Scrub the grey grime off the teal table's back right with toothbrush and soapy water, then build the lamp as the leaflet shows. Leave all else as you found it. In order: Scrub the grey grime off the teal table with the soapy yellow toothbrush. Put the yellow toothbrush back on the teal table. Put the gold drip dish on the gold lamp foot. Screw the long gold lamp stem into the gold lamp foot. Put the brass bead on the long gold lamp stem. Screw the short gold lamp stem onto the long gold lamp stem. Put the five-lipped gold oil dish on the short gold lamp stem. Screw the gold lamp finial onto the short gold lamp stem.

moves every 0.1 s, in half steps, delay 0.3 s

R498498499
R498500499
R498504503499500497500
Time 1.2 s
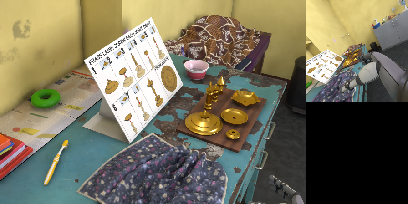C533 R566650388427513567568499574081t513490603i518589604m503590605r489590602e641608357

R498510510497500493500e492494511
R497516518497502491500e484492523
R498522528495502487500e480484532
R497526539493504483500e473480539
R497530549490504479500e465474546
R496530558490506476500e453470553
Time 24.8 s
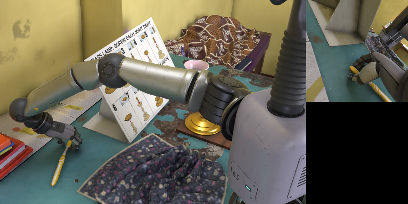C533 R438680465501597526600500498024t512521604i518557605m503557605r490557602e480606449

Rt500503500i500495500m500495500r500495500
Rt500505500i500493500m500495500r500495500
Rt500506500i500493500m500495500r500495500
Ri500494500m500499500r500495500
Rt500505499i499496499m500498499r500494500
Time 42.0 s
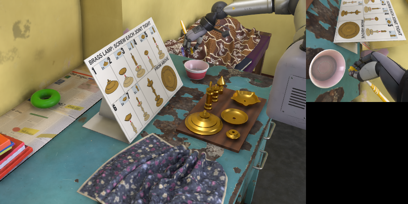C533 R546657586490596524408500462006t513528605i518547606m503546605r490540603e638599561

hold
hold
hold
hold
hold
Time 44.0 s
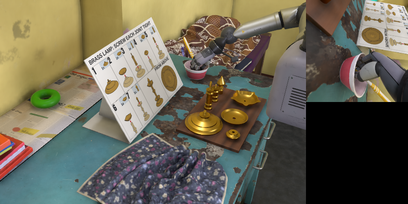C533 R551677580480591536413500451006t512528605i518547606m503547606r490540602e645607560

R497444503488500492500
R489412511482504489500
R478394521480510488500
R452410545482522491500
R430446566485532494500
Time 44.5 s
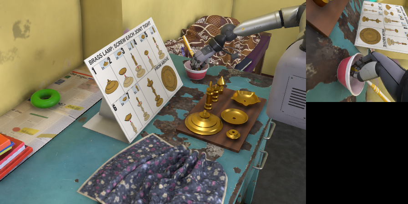C533 R551673580481593533413500451006t512528605i518547606m503547606r490540602e645607560

R412498579488540497500
R409540581490542497500
R420570571492538498500
R436582559496530499500
R459574536498520499500
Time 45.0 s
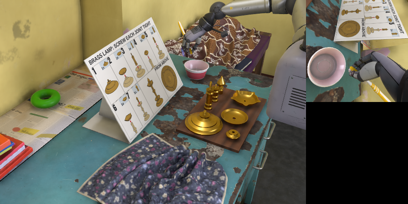C533 R541659591492597522406500466006t512528605i518547606m503547606r489540602e631597562

R480560519
R494536507
hold
R502504499
hold
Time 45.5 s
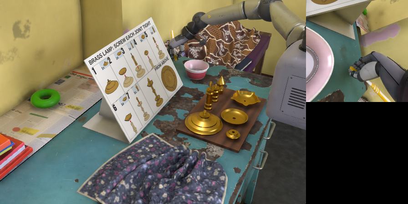C533 R528674602498598519401501486006t512528605i518547606m503547606r489540602e610604562

hold
hold
hold
R500506494500502500500
R496514491
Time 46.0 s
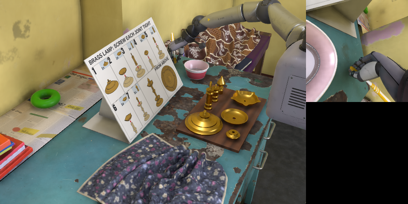C533 R528676603498598519401500487006t512528605i518547606m503547606r489540602e609605562

R494518484
R490518476
R482512462
R471506446
R463504432500500500500
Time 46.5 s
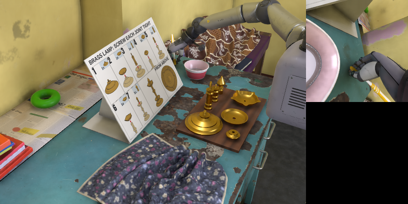C533 R528678602498598519401500488006t512528605i518547606m503547606r489540602e609606562

R457504422
R453504421500500500500
R453504429
R456506471
R467506516
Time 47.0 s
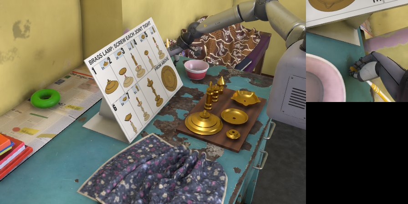C533 R522679591498598519401500488006t511528605i518547606m503547606r489540602e605601561

R488506551
R506504560
R506504531
R493504490
R478504459
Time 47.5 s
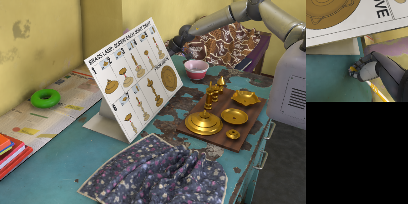C533 R513680587498598519401500488006t511528605i518547606m503547606r489541603e598602558

R475506449
R492506477
R514506510
R537506533
R548504536
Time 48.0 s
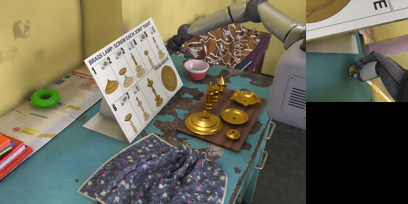C533 R512679586497598519401500488006t511528605i518547606m503547606r489541603e596602558

R540504505
R521504469
R499506444t503521492
R490506445
R500506484
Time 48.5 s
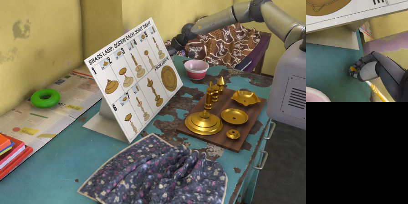C533 R517680590497598519401499488006t511528605i518547606m503547606r489541603e601603560

R521506529
R537506562
R545506579
R546506581
R542504574
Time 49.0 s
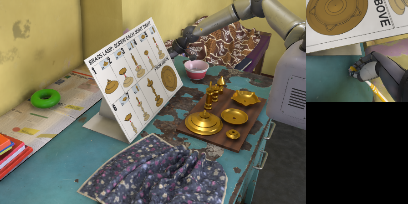C533 R518680584497598519401500488006t512528605i518547606m503547606r489541603e602599559

R517504530
R489506478
R467504439
R457506422
R455506417
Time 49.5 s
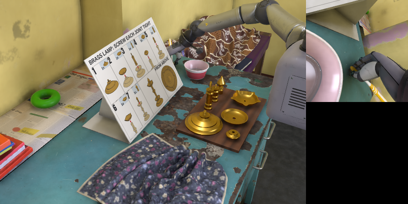C533 R525680599497598519401500488006t512528605i518547606m503547606r489541603e608606562

R461506425
R488506470
R516506519
R538506558
R548506575
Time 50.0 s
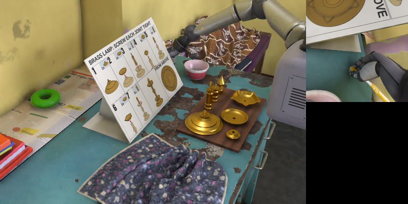C533 R517680585497598520401500488006t512528605i518547606m503546605r489541602e602599559

R550506580
R548504575
R536494558
R523484537
R511478520
